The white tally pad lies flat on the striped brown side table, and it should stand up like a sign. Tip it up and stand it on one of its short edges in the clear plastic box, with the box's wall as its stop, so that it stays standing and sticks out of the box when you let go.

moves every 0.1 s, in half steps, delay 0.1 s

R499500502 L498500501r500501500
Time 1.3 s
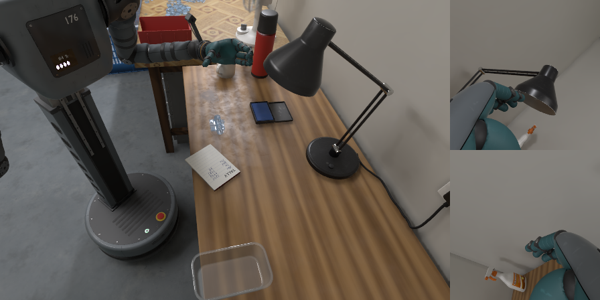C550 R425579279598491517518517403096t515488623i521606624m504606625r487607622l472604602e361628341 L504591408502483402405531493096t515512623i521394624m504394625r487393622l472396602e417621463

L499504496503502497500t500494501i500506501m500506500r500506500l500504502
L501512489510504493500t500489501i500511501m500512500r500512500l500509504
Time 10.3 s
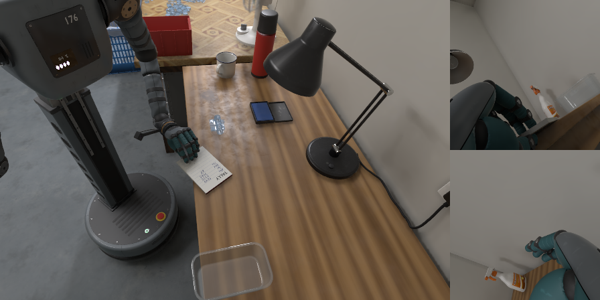C550 R425579279598491517518517403096t515488623i521606624m504606625r487607622l472604602e361628341 L475661375553540425477592533003t516462624i522445625m505443625r487445622l472447609e432621466

L505478494507504502500i497524488
L507460489510504505500
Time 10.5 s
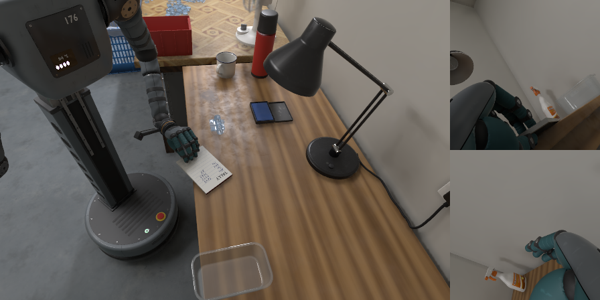C550 R424579279598491517518517403096t515488623i521606624m504606625r487607622l472604602e361628341 L475659374553540425478592533003t516462624i522445625m505444625r487446622l472447609e432621467

L511444480512506507500
L518428468517510508500
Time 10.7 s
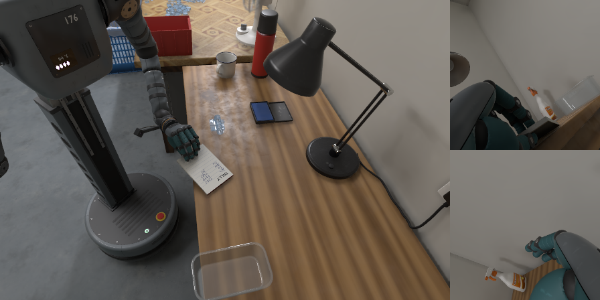C550 R425579279598491517518517403096t515488623i521606624m504606625r487607622l472604602e361628341 L476656373551543426477590537002t516461624i521444625m505444624r487446621l472447609e432619469

L520414456519514509500
L520412448520514511500t504463478i499527486r501505498
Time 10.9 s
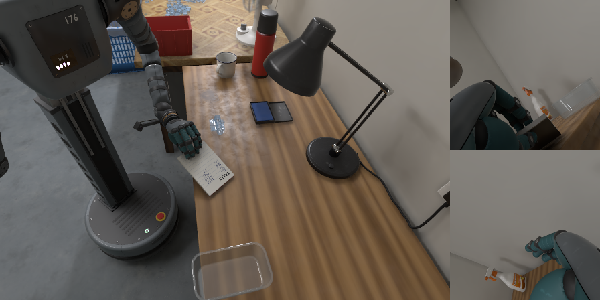C550 R425579279598491517518517403096t515488623i521606624m504606625r487607622l472604602e361628341 L478648369547549427476587543001t516460623i521443626m505445624r487447621l472447609e433618472

L520416442520514511500t503465479i499528485
L521420437519514509500t502466480i499530484
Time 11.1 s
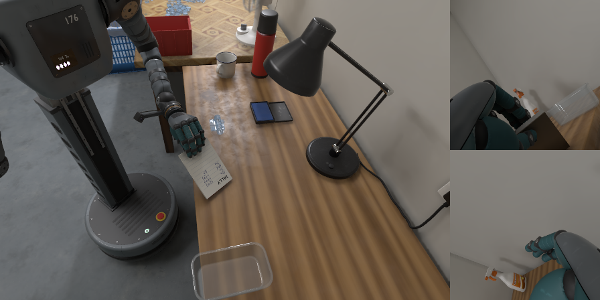C550 R425579279598492517518517403096t515488623i521606624m504606625r487607622l472604602e361628341 L480639364541557429475582551000t517458623i520442626m505444625r487448621l472447609e431618470

L524424432519514507500
L527430429519514509500t501468481i499531484m500511494e546544382
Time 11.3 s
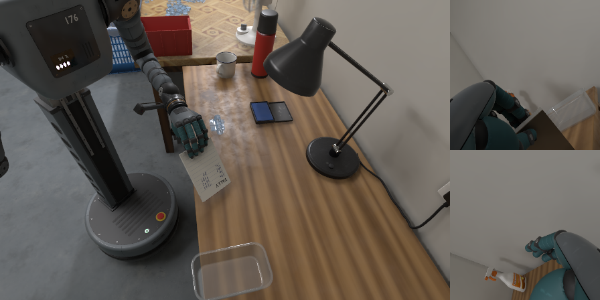C550 R425579279598491517518517403096t515488623i521606624m504606625r487607622l472604602e361628341 L482631357535564431475577559000t518457622i520441626m505444625r487448621l472447609e428624461

L528434425519514509500e599522398
L527440421519514509500e624502405
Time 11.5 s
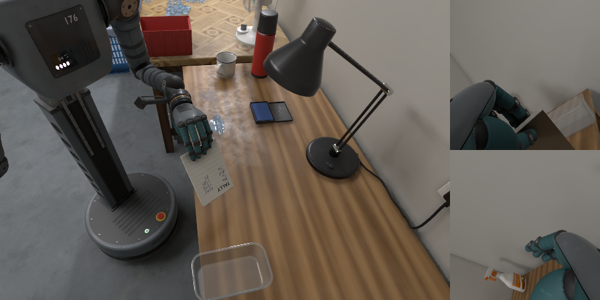C550 R424579279598491517518517403096t515488623i521606624m504606625r487607622l472604602e361628341 L485623349529570435476571566000t518457622i520441626m505444625r487448621l472447609e432629448

L527448421519512509500e631480407
L528452417522514510500e622460404
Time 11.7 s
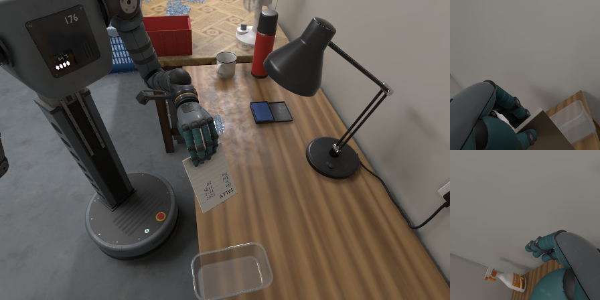C550 R425579279598492517518517403096t515488623i521606624m504606625r487607622l472604602e361628341 L488617340523576439478565572000t517458622i521442626m505444625r487448621l472447609e446630437

L528456412522514510500e614438406
L527460409521516508500e606420412
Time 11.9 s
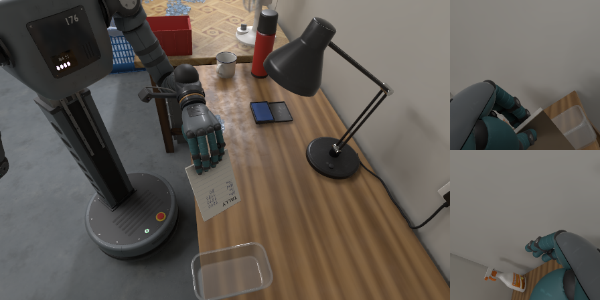C550 R425579279598492517518517403096t515488623i521606624m504606625r487607622l472604602e361628341 L491612331517581445479558579000t517458622i521442626m505444625r487448621l472447609e460626426

L527470409522516510500t500468482i498531483e596406422
L527478409522516510500e580396424
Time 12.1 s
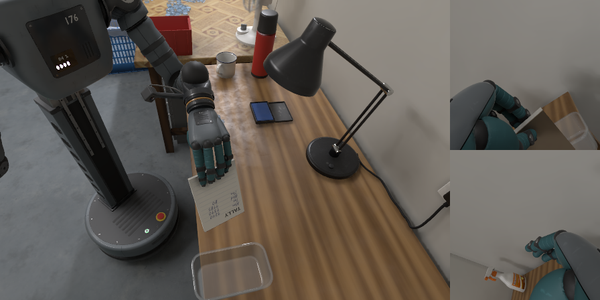C550 R425579279598492517518517403096t515488623i521606624m504606625r487607622l472604602e361628341 L494608321511586451482550585000t517458622i521442626m505444625r487448621l472447609e471617417

L529484414522514510500e552396422
L525492424519512509500e520410419
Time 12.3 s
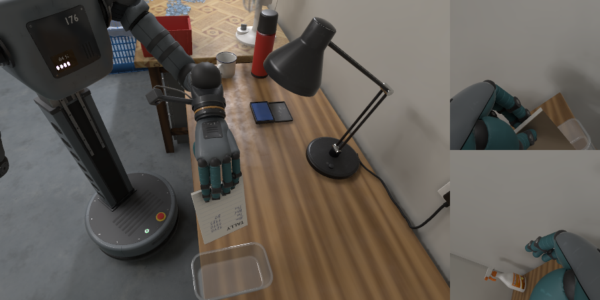C550 R425579279598491517518517403096t515488623i521606624m504606625r487607622l472604602e361628341 L497606310505591459486542590000t517458622i521442626m505444625r487448621l472447609e481606408

L520500434517512508500
L514506448512510507500
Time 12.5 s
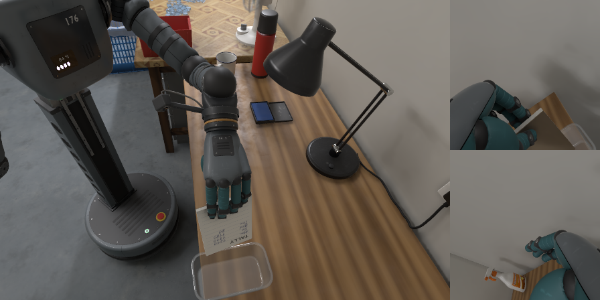C550 R425579279598491517518517403096t515488623i521606624m504606625r487607622l472604602e361628341 L500604302500594466489533594000t517458622i521442626m505444625r487448621l472447609e483595399

L508508464508508506500t499468482r501505498
L505506482505504503500
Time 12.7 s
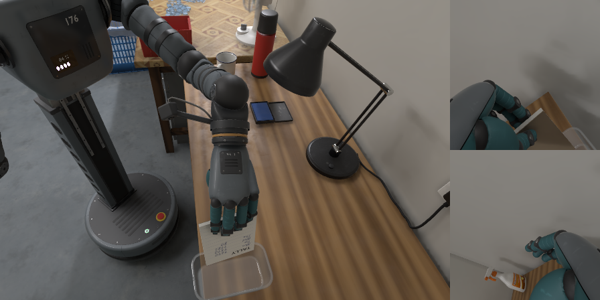C550 R424579279598491517518517403096t515488623i521606624m504606625r487607622l472604602e361628341 L501605296496596472492527596000t517458623i521442626m505444625r487448621l472447609e482587391

hold
hold
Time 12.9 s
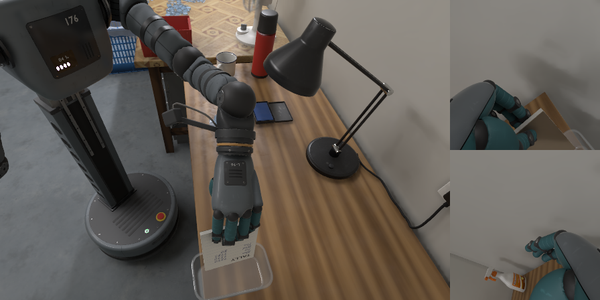C550 R424579279598491517518517403096t515488623i521606624m504606625r487607622l472604602e361628341 L502606293494597475493525597000t517458623i521442626m505444625r488448621l472447609e481584388

hold
Lt498469483i498531483
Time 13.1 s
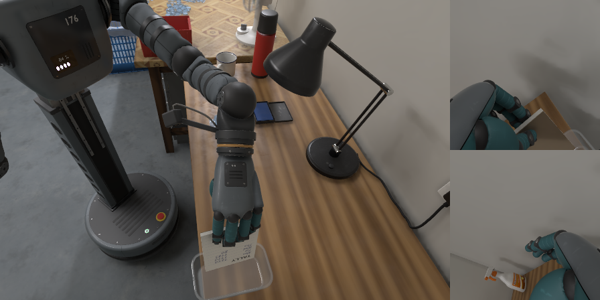C550 R425579279598491517518517403096t515488623i521606624m504606625r487607622l472604602e361628341 L502606293494597475493525597000t517458623i521442626m505444625r488448622l472447609e481583387

hold
hold
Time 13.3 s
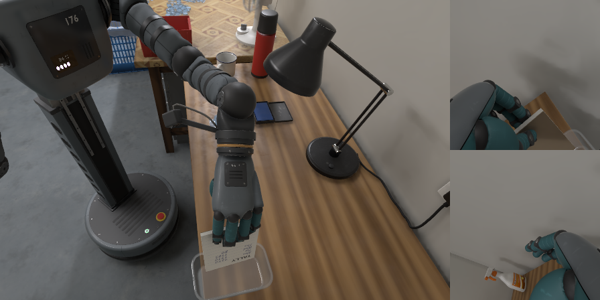C550 R425579279598491517518517403096t515488623i521606624m504606625r487607622l472604602e361628341 L502606293494597475493525597000t517458623i521442626m505444625r488448622l472447609e481584387

L498498507
hold
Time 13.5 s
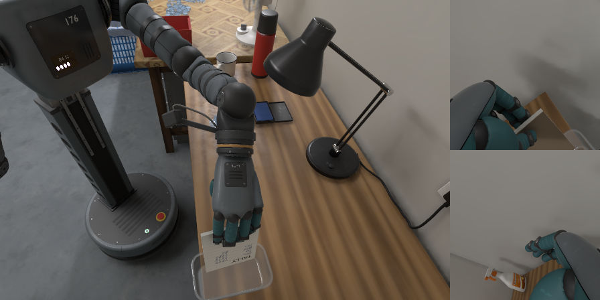C550 R425579279598491517518517403096t515488623i521606624m504606625r487607622l472604602e361628341 L502606293494597475493525597000t517458623i521442626m505444625r488448621l472447609e481584387

hold
hold
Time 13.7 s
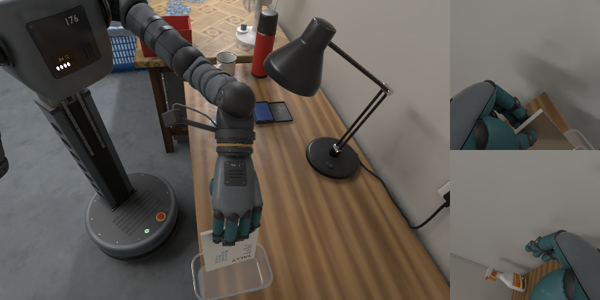C550 R425579279598491517518517403096t515488623i521606624m504606625r487607622l472604602e361628341 L502606293494596474493525597000t517458623i521442626m505444625r488448621l472447609e481584388

L499514504505508503500t498469483i498532482e501478496
L500530506507514504500e501470489
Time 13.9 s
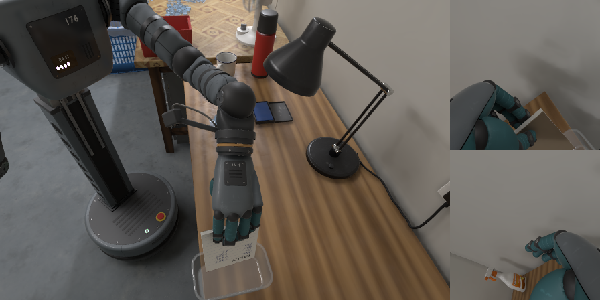C550 R425579279598491517518517403096t515488623i521606624m504606625r487607622l472604602e361628341 L502606293494597475493525597000t517458623i521442626m505444625r488448621l472447609e481584388

L500536508e501492498
L497542509e501514510
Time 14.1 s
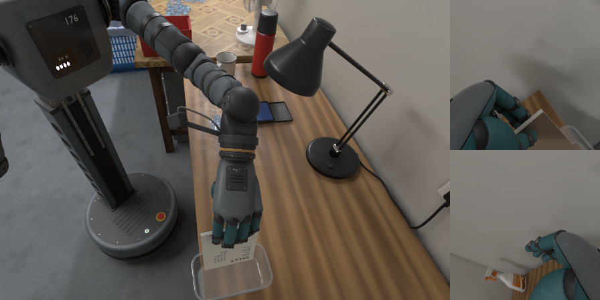C550 R424579279598491517518517403096t515488623i521606624m504606625r487607622l472604602e361628341 L502609294491597478498522598000t517459623i521442626m505444625r488448622l472447609e481581387

L496552516498498501500e503530518
L496556520
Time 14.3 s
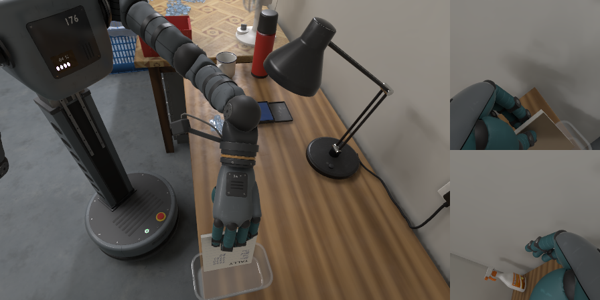C550 R425579279598491517518517403096t515488623i521606624m504606625r487607622l472604602e361628341 L502614294491597478499522598000t516459623i521443626m505444625r488447622l472447609e482583388

L495548518500498500500
L496532514
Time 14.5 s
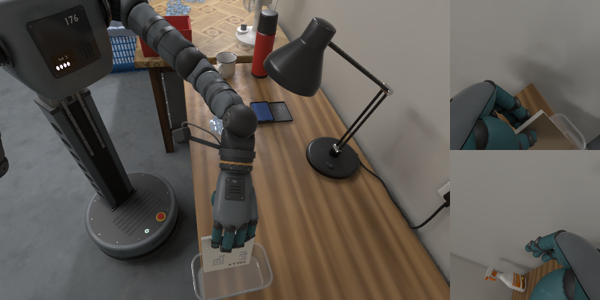C550 R425579279598491517518517403096t515488623i521606624m504606625r487607622l472604602e361628341 L501621296490597478498522597000t516459623i521443626m505444625r488447622l472447609e482587391

L497514509
hold
